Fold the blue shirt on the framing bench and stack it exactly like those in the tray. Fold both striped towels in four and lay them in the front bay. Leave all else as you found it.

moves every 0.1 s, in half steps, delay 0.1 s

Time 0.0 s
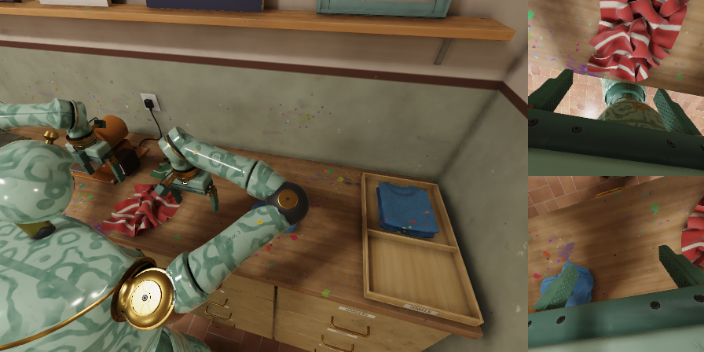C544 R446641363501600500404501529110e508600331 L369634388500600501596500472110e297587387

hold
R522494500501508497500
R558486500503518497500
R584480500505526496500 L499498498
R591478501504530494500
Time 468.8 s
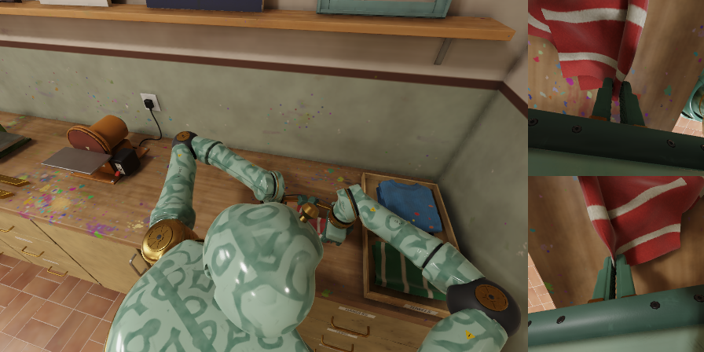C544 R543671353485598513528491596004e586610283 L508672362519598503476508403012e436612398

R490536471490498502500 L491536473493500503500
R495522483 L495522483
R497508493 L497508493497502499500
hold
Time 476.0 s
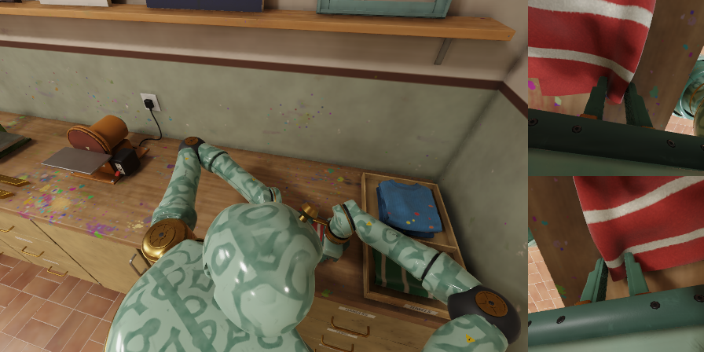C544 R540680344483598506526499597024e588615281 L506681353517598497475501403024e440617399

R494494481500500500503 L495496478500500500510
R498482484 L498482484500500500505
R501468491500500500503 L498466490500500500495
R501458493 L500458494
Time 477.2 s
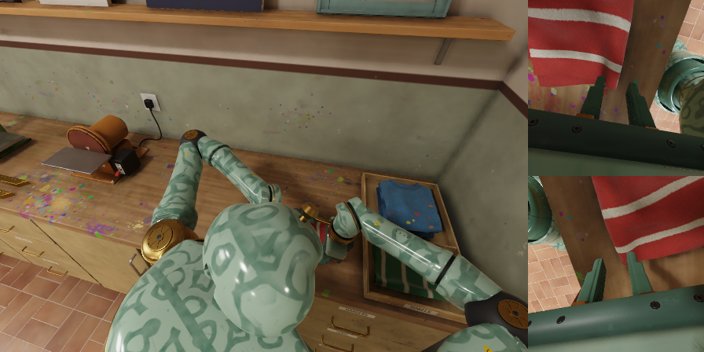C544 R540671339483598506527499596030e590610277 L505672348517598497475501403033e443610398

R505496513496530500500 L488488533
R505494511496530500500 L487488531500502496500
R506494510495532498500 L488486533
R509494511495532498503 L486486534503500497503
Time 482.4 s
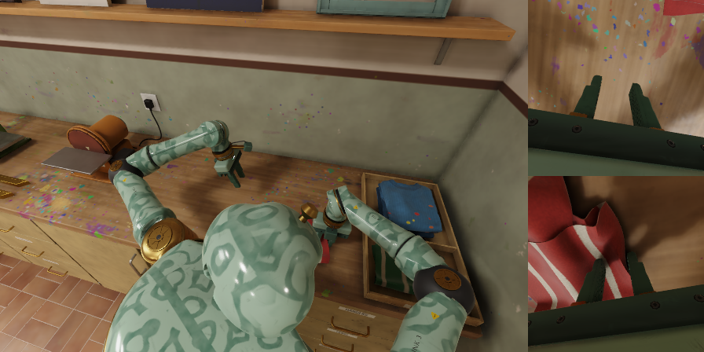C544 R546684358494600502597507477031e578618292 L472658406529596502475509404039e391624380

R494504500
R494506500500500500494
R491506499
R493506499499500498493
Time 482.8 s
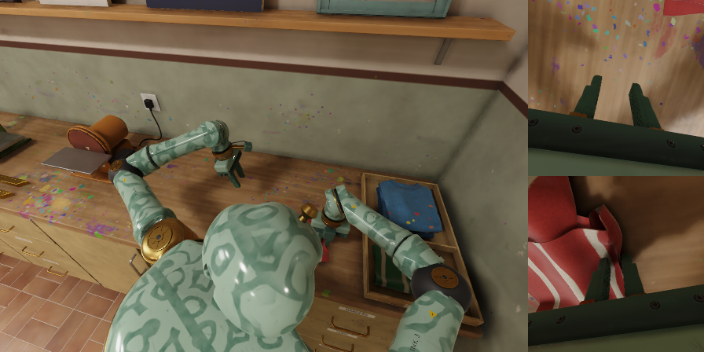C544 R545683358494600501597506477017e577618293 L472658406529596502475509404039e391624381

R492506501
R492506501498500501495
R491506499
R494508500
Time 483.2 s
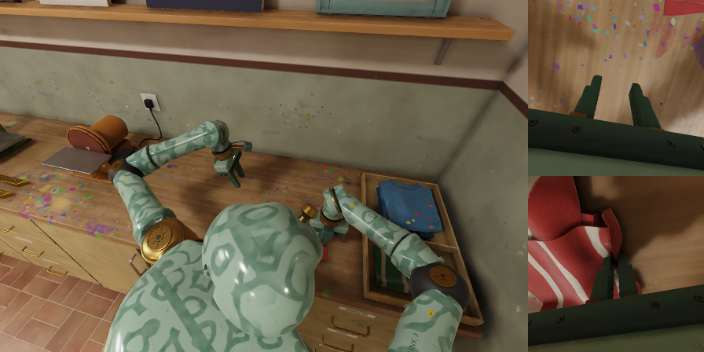C544 R543683359494600501597506476007e577617294 L472657406529596502475509404039e391624381

R492508501
R491506499
hold
R496506500500498500495
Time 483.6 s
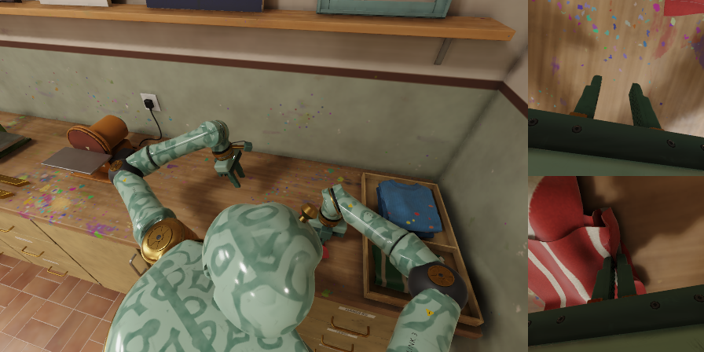C544 R542683359494600501597506476006e576618294 L472658406529596502475509404039e391624381

R497506499
hold
hold
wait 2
R501504497500500500510
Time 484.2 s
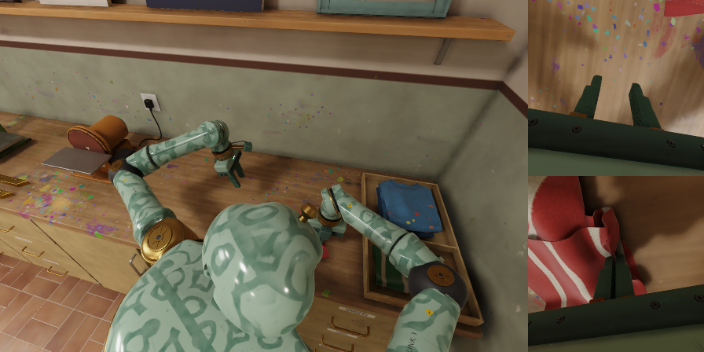C544 R542683359494600502597507477003e576617294 L472658406529596502475509404039e391624380

R506502498498500501518
R507500497499500503500
R507498497501500502508
R509498496501500502500
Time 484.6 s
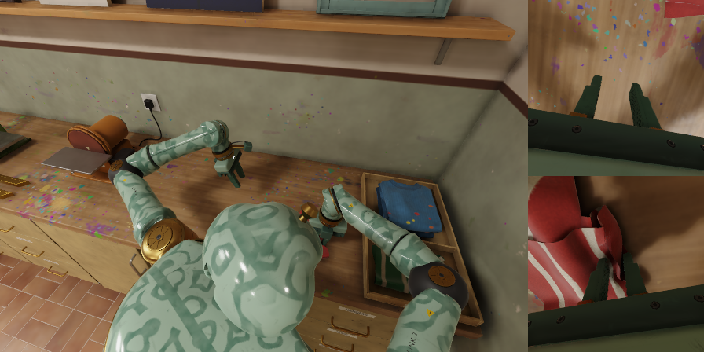C544 R542683359493600501597507477021e577618294 L472658406529596502475509404039e391624380

R509500496501500502508
R509502496
R509502496501500502500
R507504497
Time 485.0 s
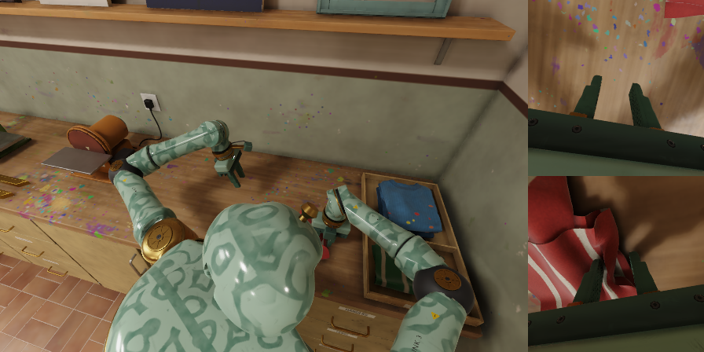C544 R544683358492600502597509477037e578618292 L472658406529596502475509404039e391624380

R502504499499500503496
R497504499
R496504500501500502494
R494504500
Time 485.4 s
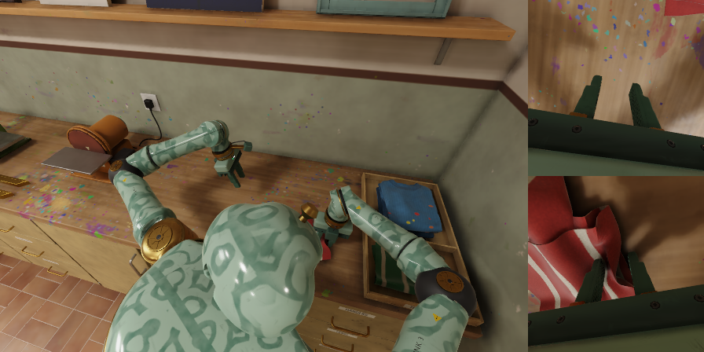C544 R545683358490599502597510477033e579618292 L472657406529596502475509404039e391624380

R494504500501500502496
R492504501
R492502501501500502496
R490502502502500504500
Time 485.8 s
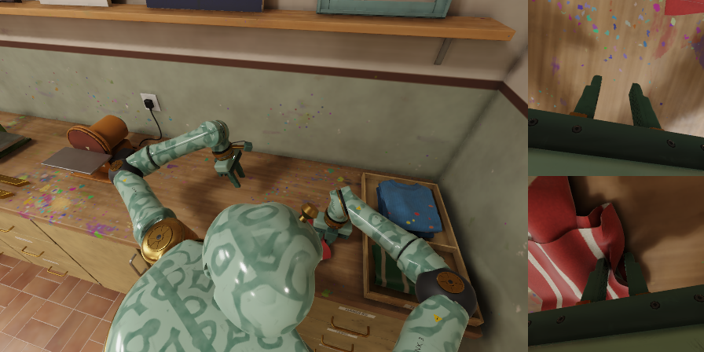C544 R545684358489599502597511477024e579619292 L472658406529596502475509404039e391624381

R492502501500500504495
R494502500
R494504500502500504495
R494502500502500504500
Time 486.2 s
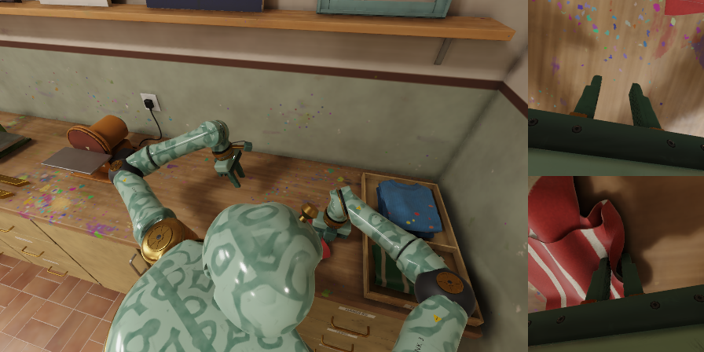C544 R543683359487599503596513477016e579619292 L472658406529596502475509404039e391624380

R494504500500500504495
R492504501500500504500
R494506502502500504497
R496504500502500504500
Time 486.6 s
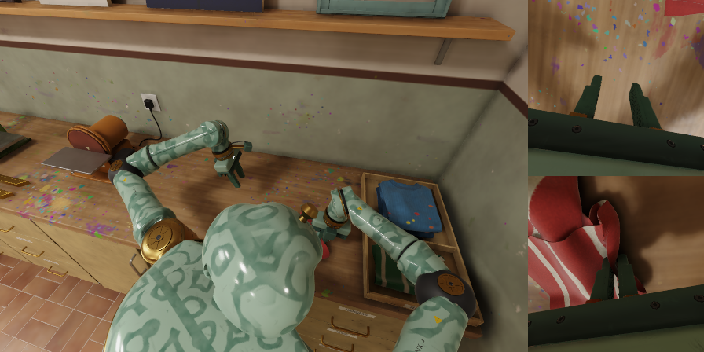C544 R542683359484599504596517477008e580620291 L472658406529596502475509404039e391624380

R496506500
hold
R496504502
R496504502500500500490
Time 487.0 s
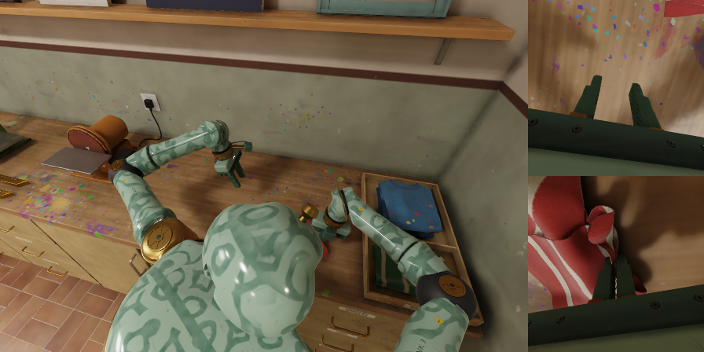C544 R542683359482598504595519477004e580621291 L472658406529596502475509404039e391624380

R494504500
R496504500
hold
hold
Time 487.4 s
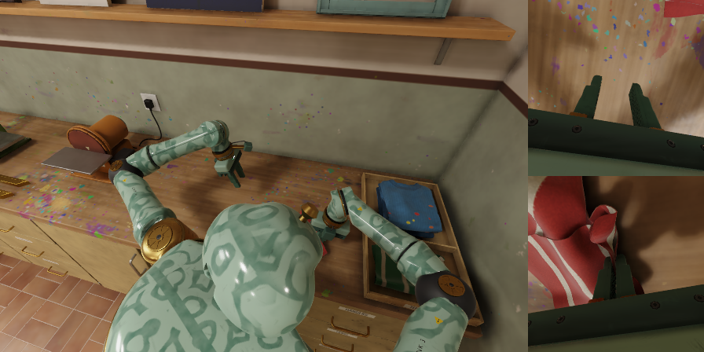C544 R541683359482598505595519477004e580621291 L472658406529596502475509404039e391624380

R496494500497498499500
R492484501
R490476502498500496500
R489470500
R482454503
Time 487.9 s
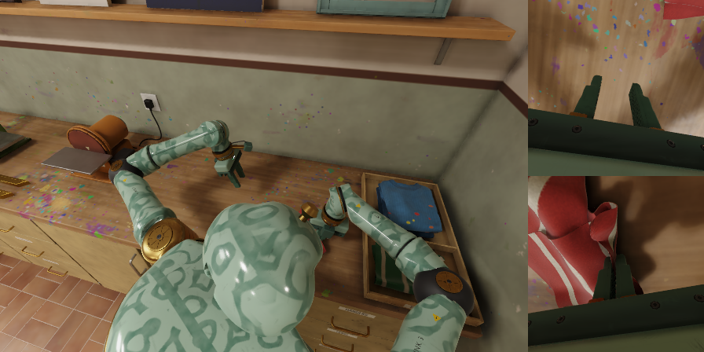C544 R540680359483599503596517477004e579619292 L472658406529596502475509404039e391624380

R473440509499500498500
R468432511499502498500
R463430511499502498500
R465430510
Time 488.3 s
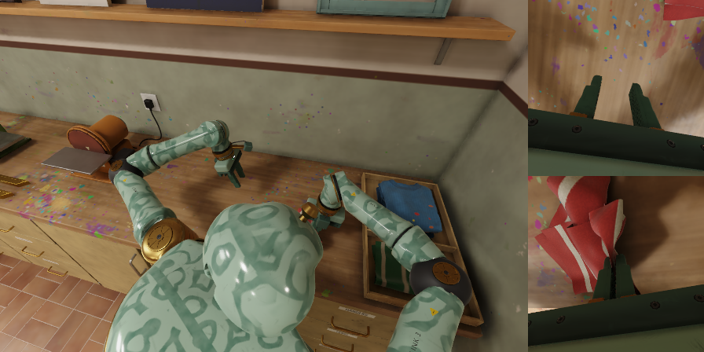C544 R535669361485599503596516476004e575612294 L472658406529596502475509404039e391624380

R467430509
R467430509500502500500
R469428508499504498500
R469426508
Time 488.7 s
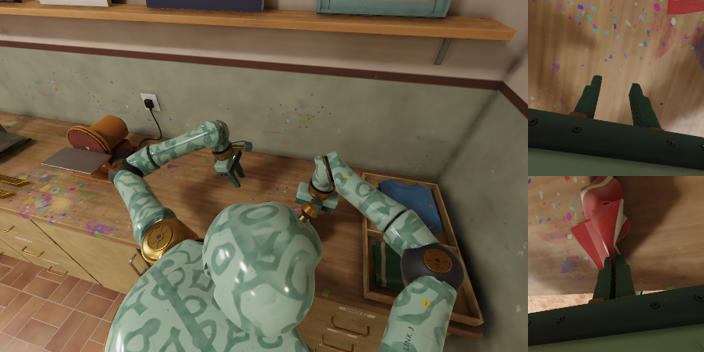C544 R528655363485599503596515475004e568604297 L472658406529596502475509404039e391624381

R469426508500502500500
R469428508500504500500
R473430507
R478432505
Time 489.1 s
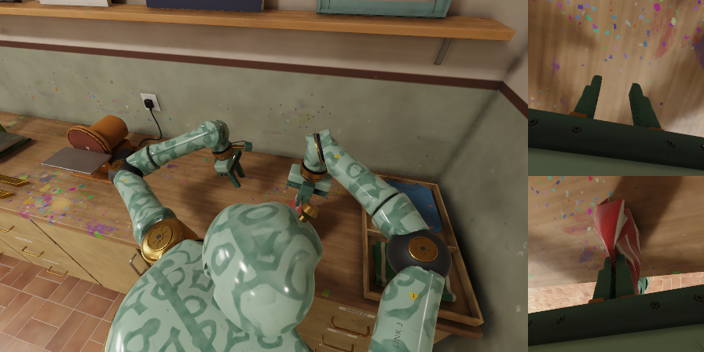C544 R522640365486599503595515473004e559595298 L472658406529596502475509404039e391624381

R484436502
R489438500
R491444499
R493464499
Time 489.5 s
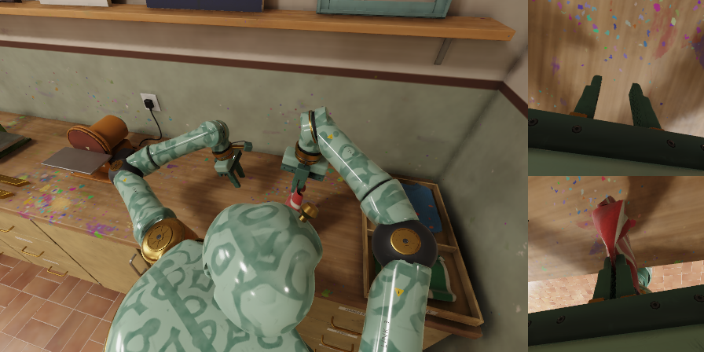C544 R518626366486599503595515472004e551588298 L472658406529596502475509404039e391624381

hold
hold
hold
hold
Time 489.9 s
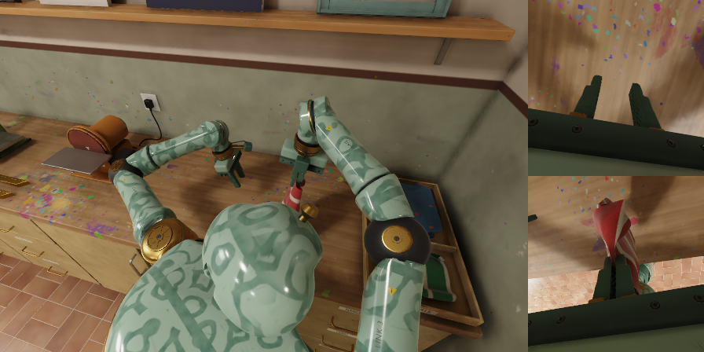C544 R517622366486599503595515472004e548586298 L472658406529596502475509404039e391624380

hold
hold
R501500497
hold
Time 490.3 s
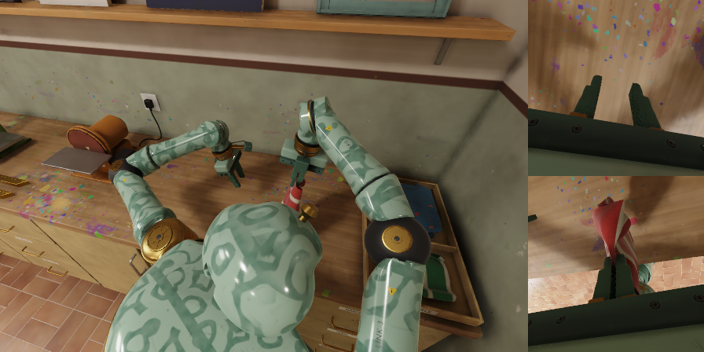C544 R517622366486599503595515472004e548586298 L472658406529596502475509404039e391624380

hold
hold
hold
hold
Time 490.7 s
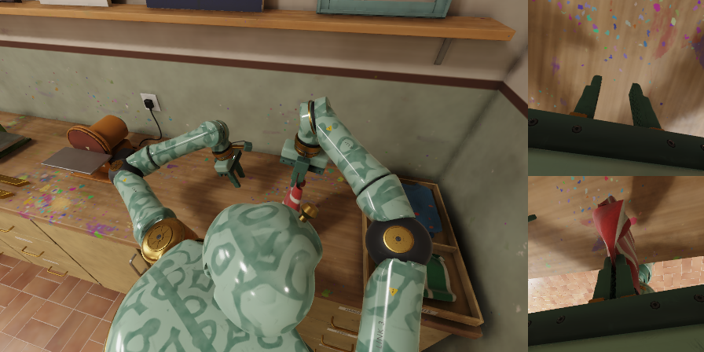C544 R517622366486599503595515472004e549586298 L472658406529596502475509404039e391624380

hold
hold
hold
hold
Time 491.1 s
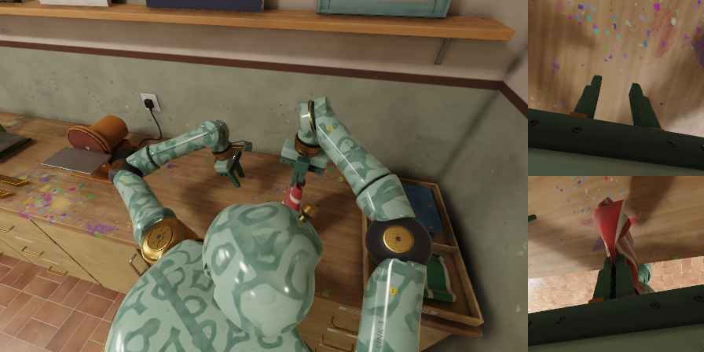C544 R517622366486599503595515472004e549586298 L472658406529596502475509404039e391624380

hold
hold
R495508513504502500500
R491518525509502501500
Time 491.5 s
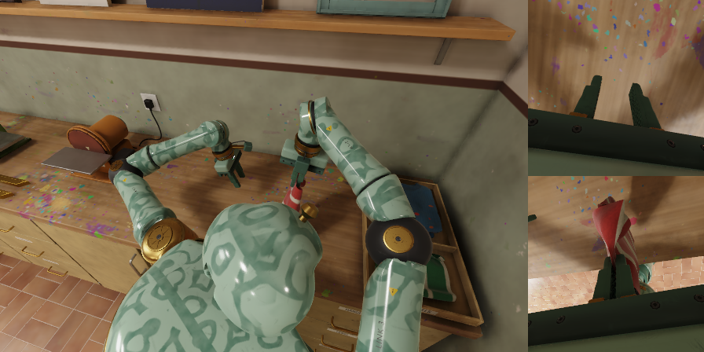C544 R517622366486599503595515472004e549586298 L472658406529596502475509404039e391624380

R490524532512502502500
R493524531512502502500
R505532522507500497500
R517540510501500493500
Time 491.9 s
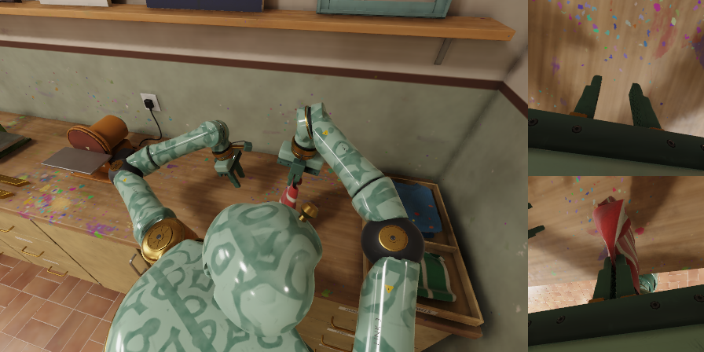C544 R516626371485598509594517472004e548590300 L472658406529596502475509404039e391624380

R526546505499500492500
R527548502496500491500
R527548502498500490500
R525548503498500490500
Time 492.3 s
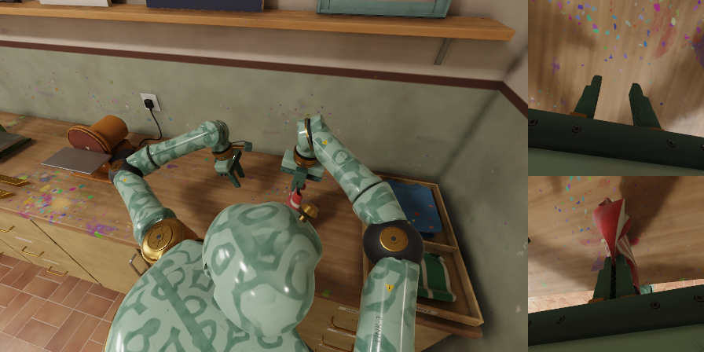C544 R520636374490599510595512472004e550594302 L472658406529596502475509404039e391624380

R532550498497500493500
R536552494497500493500
R539554490498500494500
R537554491498500494500
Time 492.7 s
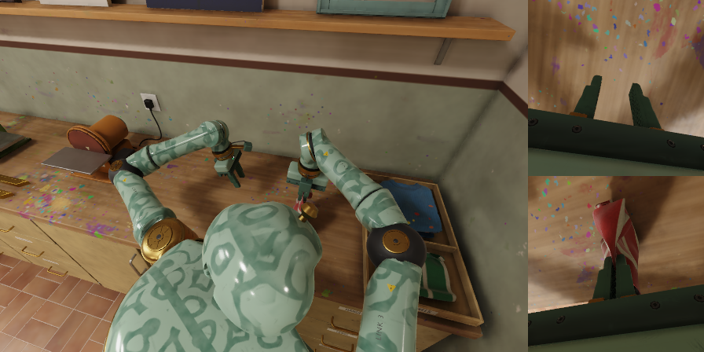C544 R527647374496600508596506472004e554598302 L472658406529596502475509404039e391624380

R537556491496500495500
R537554491495500493500
R535550490
R532544489
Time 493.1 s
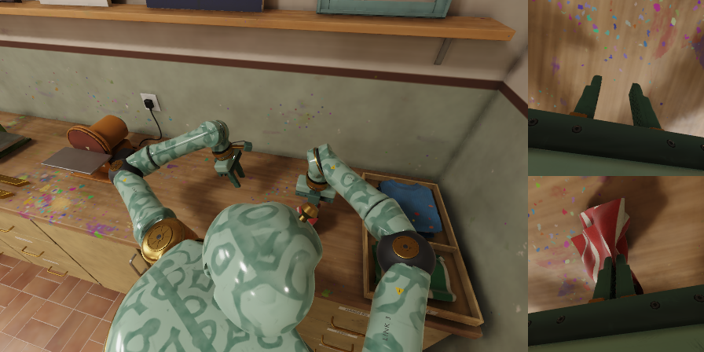C544 R535658372500600505596502472004e559603301 L472658406529596502475509404039e391624380

R532542489498500501500
R530542490e526534496
R529542490e526532494
R529542490
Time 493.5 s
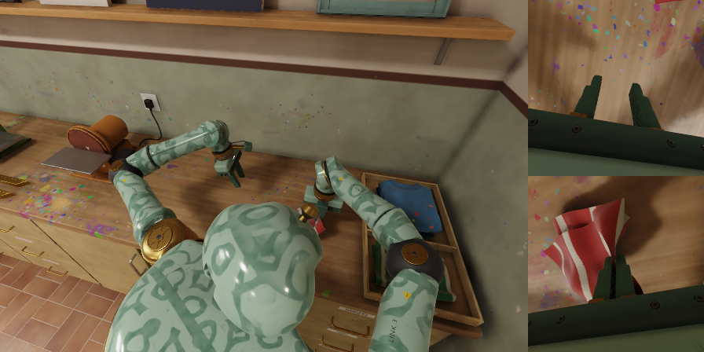C544 R541668370500600504596501471004e565608300 L472658406529596502475509404039e391624380

R527536491
R524530490
R523526493
R521524493
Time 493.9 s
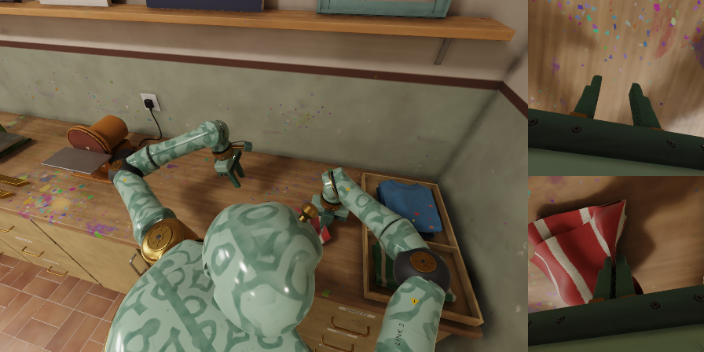C544 R547676368500600504596501472004e570613298 L472658406529596502475509404039e391624380

R513516495
hold
hold
hold
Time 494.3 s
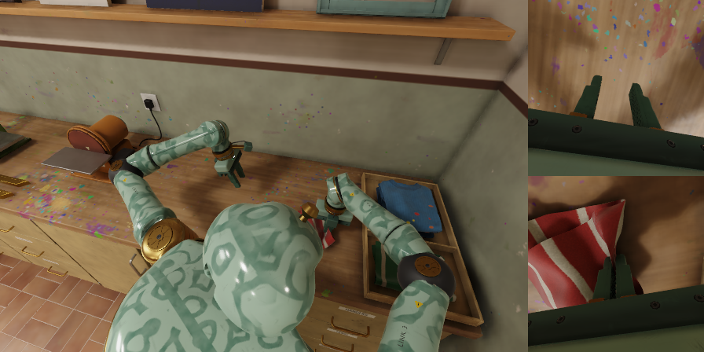C544 R550679368500600504596501472004e571615297 L472658406529596502475509404039e391624380

hold
hold
hold
R500498500
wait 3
L530502488500500504500
L560506477499500507500
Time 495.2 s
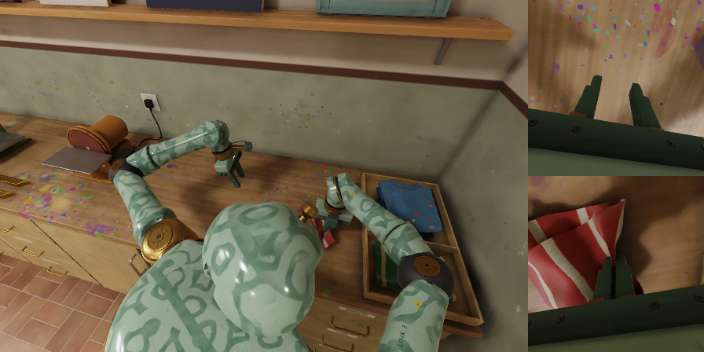C544 R550679368500600504596501472004e571615297 L473658406529596502475509404039e391624380

L577508471497502510500
Re500498500 L577506471498502512500e574470543
L575506471498500512500e580466541
L574504474499500509500
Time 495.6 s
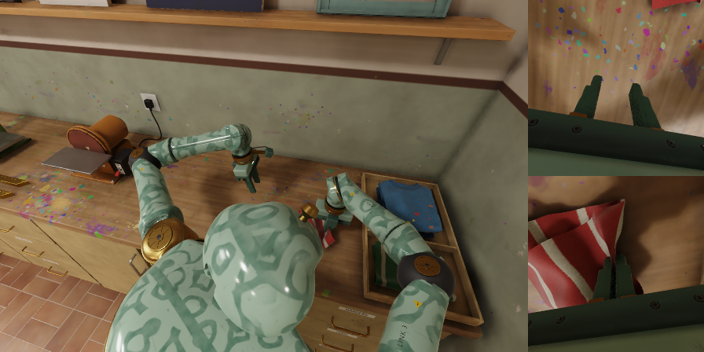C544 R550679368500600504596501472004e571615297 L486659401522597500473506404039e404620389

L570508471499502507500
L566510471497502508500
L562510472497500508500
L562510472499500507500
